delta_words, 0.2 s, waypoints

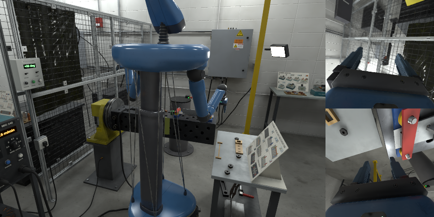R 520 554 1640, 13 95 29, -91 0 42, 57. L -400 240 1968, -42 42 80, -89 0 -46, 94. Base. Camera 791, 0 31 95, 100 -1 0

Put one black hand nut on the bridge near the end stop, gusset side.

R right 48 down 34 near 19 tipnear 5 cw 4 tipleft 2 L up 1 near 1 B500500500
